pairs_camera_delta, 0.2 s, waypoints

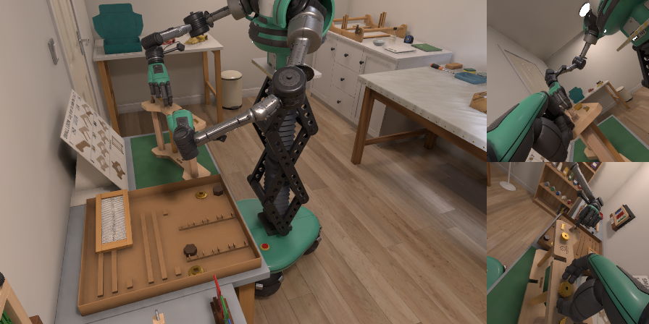R -290 -234 1292, 3 83 56, 28 53 -80, 34, tips 15 22 124, 24 71 125, 6 72 125, -10 40 66, -21 39 60. L -189 -111 1120, -17 19 97, 17 97 -16, 0, tips 21 -44 81, 17 -48 125, 6 -43 75, -10 -40 66, -23 -39 59. Base. Camera 750, 0 -84 -54

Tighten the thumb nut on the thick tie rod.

R: position x=-1 y=+2 z=-1 rotation rx=-0.1 ry=-3.1 rz=-2.5 grip=+1 thumb thumb_x=-1 thumb_y=+0 thumb_z=+0 index index_x=+0 index_y=+0 index_z=+0 middle middle_x=+0 middle_y=+0 middle_z=+0 ring ring_x=+0 ring_y=+0 ring_z=+0 little little_x=+0 little_y=+0 little_z=+0 | L: position x=+1 y=+10 z=+6 rotation rx=-0.5 ry=+0.3 rz=-0.6 thumb thumb_x=+0 thumb_y=+0 thumb_z=+0 index index_x=+4 index_y=+16 index_z=-7 middle middle_x=+0 middle_y=+0 middle_z=+0 ring ring_x=+0 ring_y=+0 ring_z=+0 little little_x=+0 little_y=+0 little_z=+1 | base forward=+0 left=+0 turn_left=+0.0
